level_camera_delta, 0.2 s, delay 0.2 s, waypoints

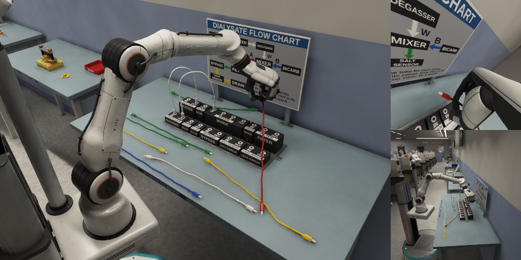R 239 644 1095, 6 100 4, 100 -5 -8, 0, tips 25 57 155, 27 74 157, 9 64 89, -14 61 79, -31 59 72. Base. Camera 836, -3 57 82, 100 5 0

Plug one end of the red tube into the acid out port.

R380469523481483500501t503519490i504482489m500500500r500500500l501499501 B500500500
